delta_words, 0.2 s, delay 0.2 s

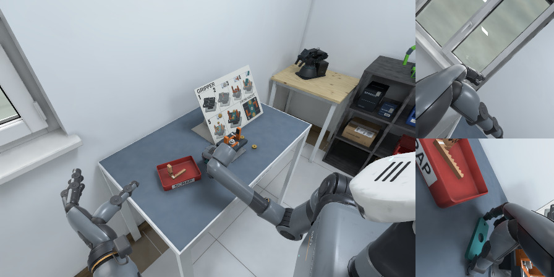R 26 767 718, 25 92 31, -68 -5 73, 67, tips 17 -11 122, 29 102 124, 6 43 74, -13 40 66. L -219 379 300, 7 1 100, 99 14 -7, 96, tips 17 13 122, 29 -106 123, 6 -107 125, -18 -107 121. Camera 1582, 0 65 76, 100 0 0

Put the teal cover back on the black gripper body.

R right 1 down 1 near 1 tipaway 0 close 19t500507502i499491501m500500499r500500499 L right 0
